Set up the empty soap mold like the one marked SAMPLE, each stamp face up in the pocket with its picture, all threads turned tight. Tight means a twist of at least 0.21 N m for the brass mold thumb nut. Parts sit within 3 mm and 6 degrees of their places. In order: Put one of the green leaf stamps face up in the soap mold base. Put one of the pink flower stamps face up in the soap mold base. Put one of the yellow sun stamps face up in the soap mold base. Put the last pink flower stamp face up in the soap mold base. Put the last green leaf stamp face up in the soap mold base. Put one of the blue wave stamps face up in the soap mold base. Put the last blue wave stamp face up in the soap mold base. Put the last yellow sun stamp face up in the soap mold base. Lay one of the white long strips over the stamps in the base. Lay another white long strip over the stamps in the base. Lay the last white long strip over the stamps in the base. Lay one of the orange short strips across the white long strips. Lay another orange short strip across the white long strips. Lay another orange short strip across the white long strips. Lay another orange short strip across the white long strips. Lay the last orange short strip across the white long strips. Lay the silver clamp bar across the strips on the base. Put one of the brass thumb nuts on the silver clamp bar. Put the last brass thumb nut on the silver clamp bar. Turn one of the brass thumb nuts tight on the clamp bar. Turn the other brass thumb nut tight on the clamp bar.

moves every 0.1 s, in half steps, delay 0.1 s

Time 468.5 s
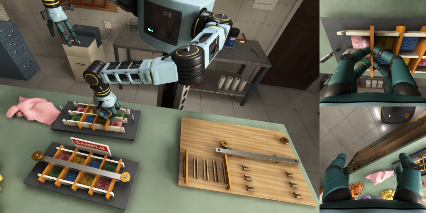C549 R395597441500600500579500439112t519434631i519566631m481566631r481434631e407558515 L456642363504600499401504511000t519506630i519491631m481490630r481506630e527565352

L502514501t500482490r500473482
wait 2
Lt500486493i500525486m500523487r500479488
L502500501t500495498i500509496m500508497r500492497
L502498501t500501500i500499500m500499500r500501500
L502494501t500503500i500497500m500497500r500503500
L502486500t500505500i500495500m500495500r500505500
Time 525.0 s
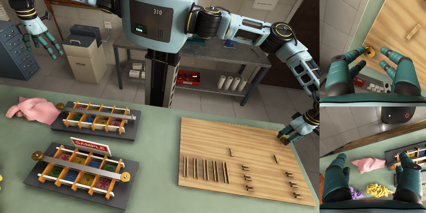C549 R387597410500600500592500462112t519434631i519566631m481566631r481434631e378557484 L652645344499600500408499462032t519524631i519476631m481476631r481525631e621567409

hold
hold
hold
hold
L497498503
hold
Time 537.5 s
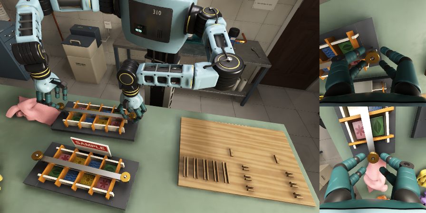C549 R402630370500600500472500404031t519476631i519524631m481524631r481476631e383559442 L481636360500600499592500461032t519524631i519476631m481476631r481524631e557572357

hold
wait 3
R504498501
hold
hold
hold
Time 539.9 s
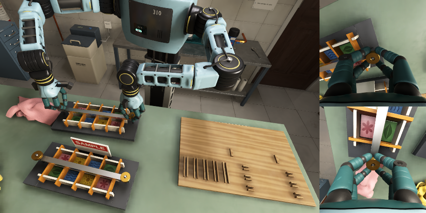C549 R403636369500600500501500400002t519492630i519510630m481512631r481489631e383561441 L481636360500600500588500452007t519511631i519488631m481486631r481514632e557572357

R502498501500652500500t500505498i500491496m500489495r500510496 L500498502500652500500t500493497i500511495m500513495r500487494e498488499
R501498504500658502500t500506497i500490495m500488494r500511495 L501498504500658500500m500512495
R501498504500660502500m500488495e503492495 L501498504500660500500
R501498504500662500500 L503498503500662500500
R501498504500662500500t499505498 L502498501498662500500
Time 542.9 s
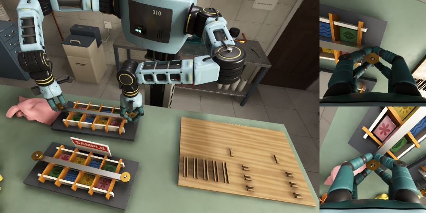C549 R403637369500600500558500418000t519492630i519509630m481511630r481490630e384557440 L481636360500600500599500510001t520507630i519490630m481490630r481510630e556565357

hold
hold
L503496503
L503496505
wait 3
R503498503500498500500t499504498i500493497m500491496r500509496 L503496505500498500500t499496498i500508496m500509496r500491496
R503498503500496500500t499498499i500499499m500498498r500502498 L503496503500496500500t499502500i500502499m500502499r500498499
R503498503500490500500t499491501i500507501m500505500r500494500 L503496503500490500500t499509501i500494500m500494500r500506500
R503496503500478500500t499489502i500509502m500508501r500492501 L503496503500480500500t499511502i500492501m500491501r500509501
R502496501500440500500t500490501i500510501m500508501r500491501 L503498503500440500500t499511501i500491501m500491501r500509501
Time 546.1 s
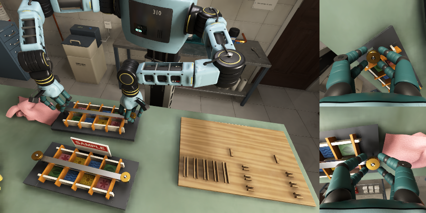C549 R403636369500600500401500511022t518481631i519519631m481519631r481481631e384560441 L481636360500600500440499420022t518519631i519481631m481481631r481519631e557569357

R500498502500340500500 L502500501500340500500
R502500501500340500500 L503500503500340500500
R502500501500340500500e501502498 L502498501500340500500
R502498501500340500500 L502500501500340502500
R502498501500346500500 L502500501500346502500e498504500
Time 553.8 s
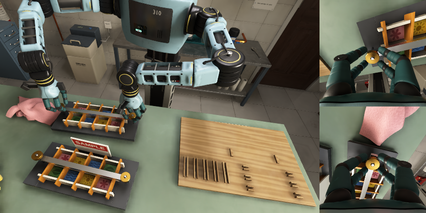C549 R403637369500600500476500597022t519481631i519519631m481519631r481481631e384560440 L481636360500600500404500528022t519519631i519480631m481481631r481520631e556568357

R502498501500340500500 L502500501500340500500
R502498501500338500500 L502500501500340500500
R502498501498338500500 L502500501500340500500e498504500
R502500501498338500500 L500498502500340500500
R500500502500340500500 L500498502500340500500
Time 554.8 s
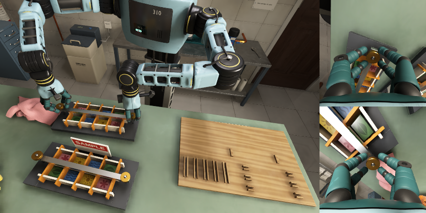C549 R403637369500600500436500423022t519481631i519519631m481519631r481481631e383561441 L481636360500600500534500406022t519519631i519480631m481481631r481520631e557571357

R500498502500346500500 L502500501500348500500
R500498502500388500500 L500498502500388500500
R502498501500436500500 L502498501500436500500
R502498501500474500500
hold
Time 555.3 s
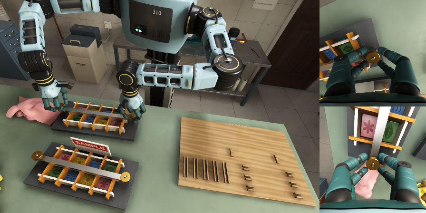C549 R403637369500600500511500401022t519481631i519519631m481519631r481481631e383562441 L481636360500600500591500459022t519519631i519480631m481481631r481520631e557573357

hold
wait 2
R500500502t500505500i500495500m500496500r500505500 L501500504t500496500i500505500m500504500r500496500
Le498492499
R502500501500502500500t500505500i500495500m500496500r500505500 Lt500495500i500505500m500504500r500496500
R502500501500504500500t500505500i500495500m500496500r500505500 L502498501500504502500t500495500i500505500m500504500r500496500
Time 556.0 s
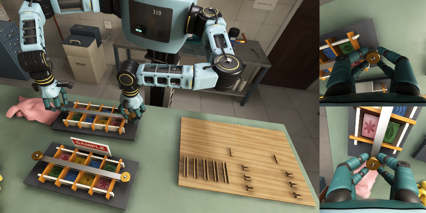C549 R403637369500600500513500401016t519485631i519516631m481517631r481484631e383562441 L481637360500600500592500460017t519517631i519483631m481483631r481517631e557573357

R502500501500510500500t500505500i500495500m500496500r500505500 L502498501500508502500t500496500i500505500m500504500r500499500
R502500501500520500500t500505500i500495500m500496500r500501500 L502498501500520502500t500495500i500505500m500504500r500501500
R502498501500560500500t500501499i500498499m500499499r500502499 L500500502498560500500t500495500i500505500m500499500
R500498502500602500500t500504498i500494497m500494497r500507497e503492495 L500500502498604500500t500501500i500505500m500499500
R500500502500636500500t500507496i500490495m500489495r500512495 L500500502498636500500t500499499i500503499m500503499r500497499
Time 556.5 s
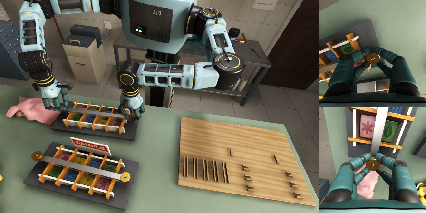C549 R403637369500600500501500400007t519489632i519512632m481514631r481487631e383562441 L481636360499600500587501450004t519510631i519490631m481487631r481517631e558572357

R500498502500652500500t500508497i500488495m500487495r500513495 L502500500500652500500t500496498i500507497m500509497r500492498
R500498502500660500500r500512495 L502498500500658500500t500492497i500511494m500513495r500487496
R500498502500662500500 L500498500498660499500i500511494m500513495r500487495
R500498502500662500500t499505498 L500498500498660500500
R501498504500660500500e503496495 L500498502498660500500e496484499
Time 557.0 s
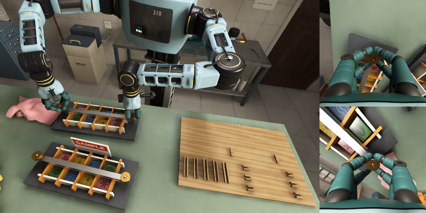C549 R403637369500600500417500445001t519493630i519510630m481512630r481489631e383561441 L481637360499600500506500400000t519507630i519493630m481489630r481515631e557571357

R501498504500660500500 L499498502498660500500
R501498504500660502500 L499498502498660500500
R503498503500662502500 L499498502498662500500
R503498503500662500500 L499496502498662500500
R503498503498662500500e503492495 L499496502498662500500
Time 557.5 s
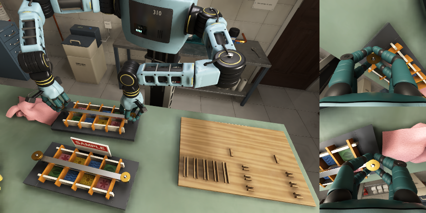C549 R403637369500600500413500549000t519493630i519510630m481512630r481489631e384561441 L482637360499600500414499449000t520506629i519493630m481491630r481513630e557569357

R503498503498660500500 L497496505498660500500
R503498503500660500500 L497498505500660500500
R503498503500660500500 L499498504500660500500
R503498503500662500500 L499498506500662500500
R503498503500662500500 L499496506500662500500e494490499
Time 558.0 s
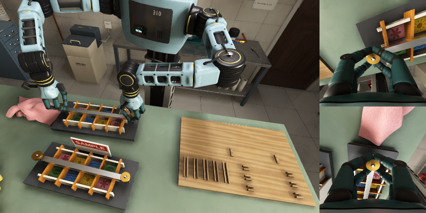C549 R403637369500600500504500600000t519493630i519510630m481512630r481489631e384560441 L481637360500600500415500553000t520506629i519492630m481490630r481513630e557568357

R503498503500660500500 L499498506500662500500
R503498503500660500500 L501498506500660500500
R502498501500660500500e504492493 L501498506500660500500
R502498501500662500500 L501498506500660500500
R502498501500662500500 L503498505500662500500
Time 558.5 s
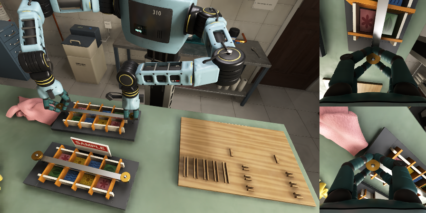C549 R403637369500600500591500541000t519493630i519509630m481512630r481489631e384560441 L481637360500600499509501600000t520506629i519492630m481490630r481513630e556566357

R502498501500662500500 L503498505500662500500
R502498501500660500500 L503498505500660500500
R502498501500652500500 L503498505500652500500
R502498501500612500500 L503498503500612500500
R502498501500566500500
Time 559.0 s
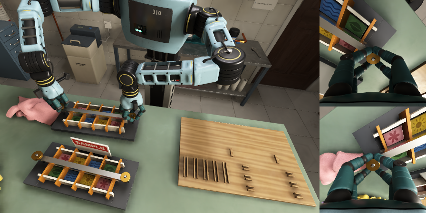C549 R403637369500600500578500438000t519493630i519509630m481512630r481489631e384559440 L481637360499600499592501538000t520506629i519492630m481490630r481513630e556566357

hold
hold
hold
hold
hold
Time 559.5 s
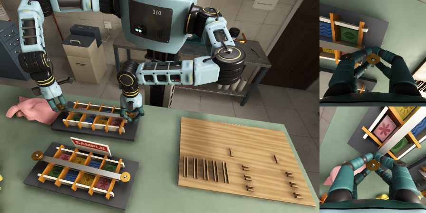C549 R403637369500600500558500418000t519493630i519509630m481512630r481489631e384559440 L481637360499600500599501511000t520506629i519493630m481490630r481513630e556566357

R502498501500498500500t499503498i500492496m500491496r500510495 Lt499498499i500508496m500509496r500492497
R502498501500494500500t499497500i500499499m500497499r500503498 L505496503500496500500t499504500i500501499m500502498r500497499
R500498502500490500500t499490501i500507500m500504500r500495500 L505496503500490500500t499511502i500492501m500494501r500504501e494490499
R500498502500480500500t499489502i500509501m500507501r500493501e503494495 L505498503500478500500t499513502i500489501m500491501r500506501e496494499
R500498502500440500500t499489501i500510501m500508501r500493500 L503498503500440500500t499512502i500488501m500491501r500506501
R502498501500396500500t500494501m500505501 L502500501502396500500t499506501i500491501m500493501
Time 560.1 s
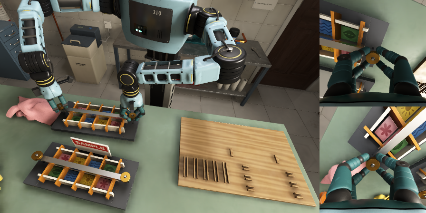C549 R403637369500600500563500423016t518484631i519516630m481516631r481484631e384559440 L481637360499600500598501518015t519517631i519485631m481484631r481517631e556565357

R502498501500362500500t500498500i500502500m500502500r500498500 L502500501502364500500t500501500i500497500m500497500
R502498501500348500500t500501500 L502500500502348500500m500500499r500501500
R502498501500342500500i500499500 L502498501500342500500i500501500m500501500r500499500
R502498501500340500500r500501500e501500498 L500498502500340500500i500501500m500501500
R502498501498340500500 L502498501500340500500
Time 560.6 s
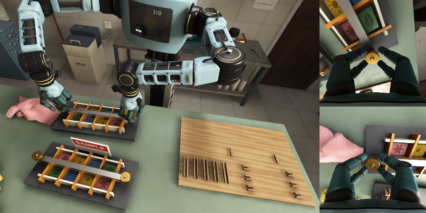C549 R403637369500600500600500505022t518481631i519519631m481519631r481480631e384559440 L481637360500600500544500590023t519519631i519480631m481480631r481519631e556566357

R502498501498340500500 L502500501500340500500
R500500502500340500500 L502500501500340500500e500502500
R500500502500340502500 L502498501500340500500r500501500
R500500502500338502500 L500498502498340500500
R502498501500338500500 L502498501500340500500
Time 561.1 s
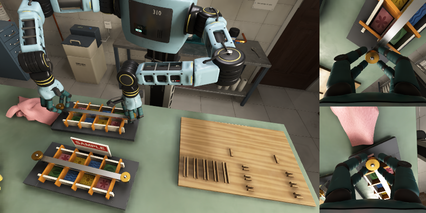C549 R403637369500600500541500591022t518481631i519519631m481519631r481481631e384560440 L481637360500600500440499580022t519519631i519481631m481481631r481519631e556567357

R502498501500338500500e501500498 L502500501500340500500
R502498501500340500500 L502500501500340502500
R502498501498340500500 L500500502500340500500
R502498501500340500500 L500500502500340500500
R500498502500340500500 L500498502500340500500e500504500
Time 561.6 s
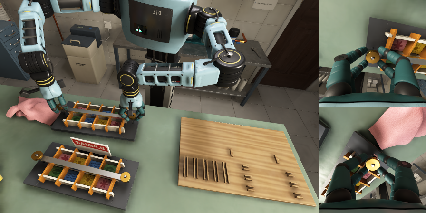C549 R403637369500600500437500578022t518481631i519519631m481519631r481481631e384560440 L481637360499600500401499484022t519519631i519481631m481481631r481519631e557569357

R500498502500340500500 L502498501500340500500
R501500504500340500500e501498498 L502498501500340500500
R503498503500338500500 L502498501500340500500
R502498501500338500500 L502500501500340500500
R502498501500338500500 L502500501500340500500
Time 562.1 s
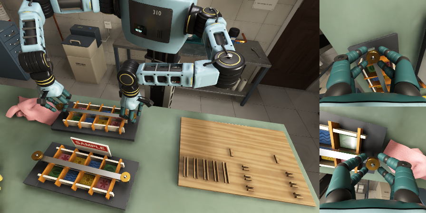C549 R403637369500600500402500479022t518481631i519519631m481519631r481481631e384561441 L481637360499600499469499405022t519519631i519481631m481481631r481519631e557570357

R500498502500340500500 L500500502500340502500
R500500502500340500500 L500498502500340502500e498506500
R500498502500340500500 L502500501502340501500
R502498501500348500500e501500498 L502500501502348501500
R502498501500388500500 L502500501502388500500
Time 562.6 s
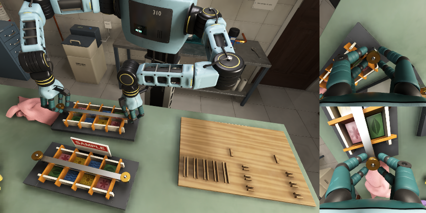C549 R403637369500600500475500403022t518481631i519519631m481519631r481481631e383562441 L481637360499600500571500429022t519519631i519481631m481481631r481519631e557572357

R502500501500436500500 L502498501500436500500
hold
L500498502
hold
hold
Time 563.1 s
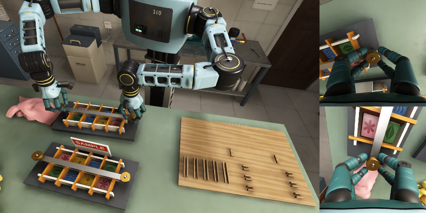C549 R403637369500600500513500401022t518481631i519519631m481519631r481481631e383562441 L481637360499600500592500461022t519519631i519481631m481481631r481519631e557572357

hold
R502496501t500505500i500496500m500496500r500505500 Lt500494500i500505500m500505500r500495500
hold
Rt500505500i500496500m500496500 L502498501500502500500t500494500i500505500m500505500r500495500
R500496502500504500500t500505500i500496500m500496500r500505500 L502498501500504500500t500494500i500505500m500505500r500495500
R500498502500508500500t500505500i500496500m500496500r500505500 L502500501500510500500t500494500i500505500m500505500r500501500
R500498502500522500500t500505500i500496500m500495500r500501500 L502500501500520500500t500494500i500505500m500501500r500501500
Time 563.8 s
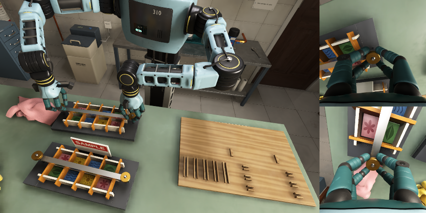C549 R403637369500600500512500401012t518487631i519515631m481515631r481486631e383562441 L481637360499600500592500460010t519512631i519486631m481486631r481515631e557572357

R502498501500560500500t500501499i500499499m500499499r500502499 L500500502500560500500t500500499i500505500
R502498501500604500500t500504498i500494498m500494498r500507498 L500500502500602500500i500505499
R502500501500636500500t500507496i500490495m500489495r500512495e503494495 L500500502500636500500i500503500
R500498502500652500500t500509496i500488495m500487494r500513494 L502500500500652500500t499494499i500505498m500506498r500494498
R502498501500658500500t500507497 L502500500500658500500t499491498i500509496m500511496r500489496
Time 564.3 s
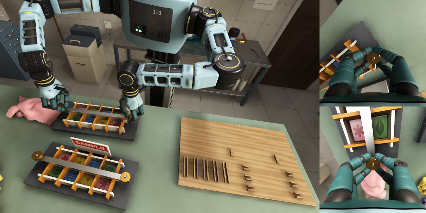C549 R403637369500600500467500406005t519490630i519511630m481513631r481490631e383562441 L481637360499600500565501424004t519511631i519491631m481487631r481517632e557572357

R502498501500660500500m500489496 L502498500500660500500t499489496i500513493m500514494r500485494
R500498502500662500500m500490496 L500498500498660500500r500487495
R500498502500662500500 L500498502498662500500
R500496502500662500500e503496495 L499498502498662500500e496488499
R500496502500660502500 L499498502500662500500
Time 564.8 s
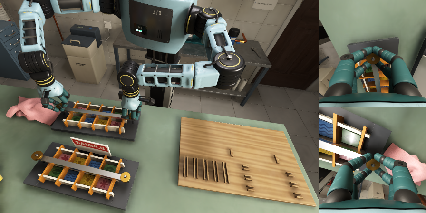C549 R403637369500600500401500486002t519492630i519510630m481511630r481491630e383561441 L481637360500600500463500407000t519505630i519493630m481489631r481514631e557571357

R500498502500660502500 L499498502500660500500
R501498504500660500500 L499498504500660500500
R501498504498662500500 L499498504499660502500
R501498504498662500500e503492495 L499498504500660502500
R503496503500662500500 L499498504500660502500e496488499
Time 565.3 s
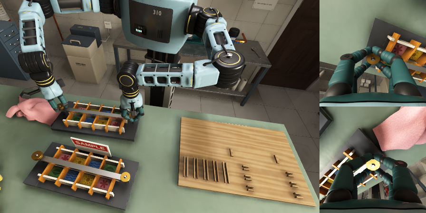C549 R403637369500600500442500582002t519492630i519510630m481511630r481491630e383561441 L481637360500600500400500491000t520505630i519492630m481489631r481513630e557569357

R503496503500660500500 L501498506500662500500
R503498503500660500500 L501498506498662500500
R503498503500660500500 L501498506498662500500
R503496503500660500500 L501498506500660500500
R503496503500662500500 L501498506500660500500
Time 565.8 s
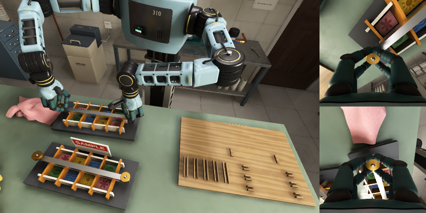C549 R403637369500600500547500589002t519492630i519510630m481511630r481491630e384559440 L481637360500600500447500585000t520505630i519492630m481489631r481513630e556567357

R503496503500662500500 L503498505502660500500
R503498503500662500500e503494495 L503498505500660500500
R503498503500660500500 L503498503500660500500
R502496501500660500500 L503498503500662500500
R502496501500660500500 L503498503500662500500
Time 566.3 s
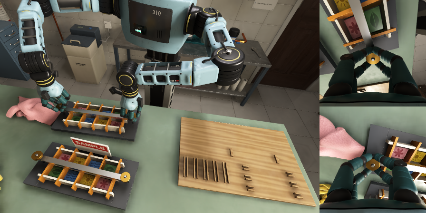C549 R403637369500600500600500498002t519492630i519510630m481511630r481490630e384559440 L481637360500600500551500586000t520505630i519492630m481489631r481513630e556566357

R502496501500654500500 L503498503502654500500
R502496501498612500500 L503498503502612500500
R502496501498566500500 L502498501500564500500
hold
R502496501500508500500 Lt499495498i500509496m500510496r500491496
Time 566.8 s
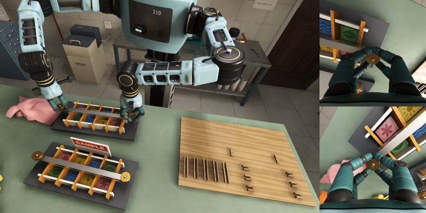C549 R403637369500600500561500421002t519492630i519510630m481511630r481490630e384559440 L481637360500600500599500514000t520505630i519492630m481489631r481513630e556566357

Lt499497499i500507497m500508497r500493497
hold
Rt499504499i500493497m500492497r500508497 Lt499498498i500506497m500507497r500493497
R502496501500498500500t499498500i500499499m500498499r500501499 L504498501500498500500t499504500i500499499m500501499r500498499
R502496501500494500500t499492501i500506501m500506501r500493501 L504498501500494500500t499511501i500491500m500494500r500503500
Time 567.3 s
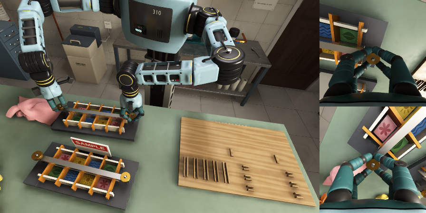C549 R403637369500600500558500419002t519491630i519510630m481511630r481490630e384559440 L481637360500600500599500510000t520506630i519492630m481489631r481514631e556566357

R502498501500488500500t500490501i500509501m500508501r500491501 L504498501500488500500t499512502i500489501m500492501r500505501
R502498501500462500500t500490501i500509501m500508501r500491501e503496495 L502498501500460500500t499512501i500489501m500492500
R502500501500418500500i500506501m500506501 L502498501500418500500t500506500i500493501m500495500e500500500
R502498501500378500500t500499500i500502500m500502500r500498500 L500498502500378500500t500502500i500498500m500498500
R502498501500354500500 L500498502500354500500t500499500
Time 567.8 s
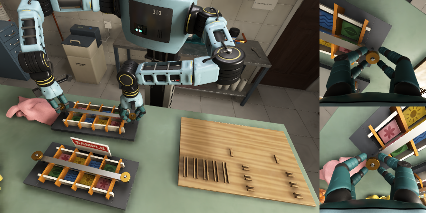C549 R403637369500600500578500437024t519480631i519519631m481520631r481480631e384558440 L481637360500600500593500536024t519520631i519480631m481480631r481519631e556566357

R503498503500344502500r500501500 L502500501500344502500m500501500e500502500
R501498504500340502500 L502500501500342502500
R500500502500340500500 L502500501500340500500
R502498501500340500500e501500498 L502498501500340500500
R502500501500340500500 L502498501500340500500
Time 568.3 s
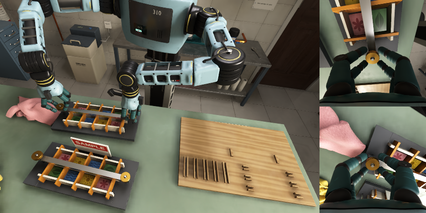C549 R403637369500600500593500537022t519481631i519519631m481519631r481481631e384560440 L481637360500600500514500599022t519519631i519481631m481481631r481519631e556566357

R502498501500338500500 L502500501500340500500
R502498501500338500500 L502500501500340500500
R502498501500338500500 L502500501500340500500
R500498502500340500500 L500498502500340500500e500502500
R500498502500340500500 L501498504500340500500
